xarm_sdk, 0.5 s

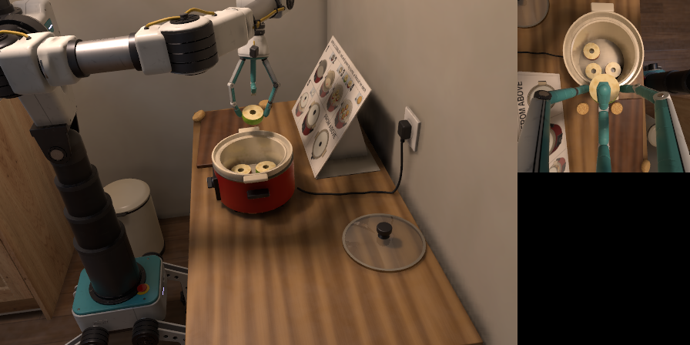R 537 -20 205, -13 -23 -96, -82 57 -3, 69, tips 0 -38 200, 34 22 201, 38 -22 122. Camera 456 -1147 807, 6 81 -58, 99 -13 -9
arm.set_servo_cartesian([536.7, -20.0, 204.9, -178.0, -15.3, -125.6])
arm.set_gripper_position(333)
arm.move_thumb(0.0, -38.2, 200.0)
arm.move_index(33.7, 21.6, 200.5)
arm.move_middle(37.9, -22.0, 122.4)

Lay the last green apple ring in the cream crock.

arm.set_servo_cartesian([515.8, -87.8, 203.8, -173.1, -22.7, -149.3])
arm.set_gripper_position(263)
arm.move_thumb(0.0, -32.0, 199.1)
arm.move_index(26.9, 13.6, 199.4)
arm.move_middle(38.3, -21.4, 122.3)
